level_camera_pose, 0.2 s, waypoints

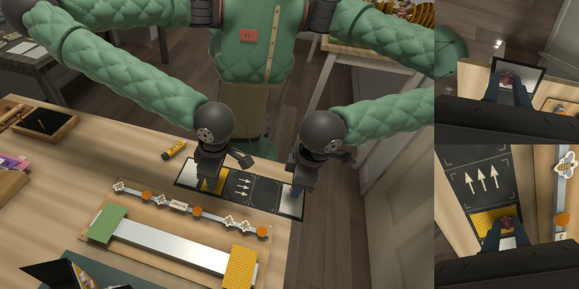R 4 559 386, 1 100 0, -29 0 -96, 24. L 221 557 364, 0 100 0, -30 0 -95, 24. Camera 585, 2 73 68, 100 -3 0
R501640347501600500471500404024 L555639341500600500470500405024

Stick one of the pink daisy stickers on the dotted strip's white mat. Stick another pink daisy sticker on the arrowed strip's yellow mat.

R501641347500600500471500404013 L555639341500600500469500405014
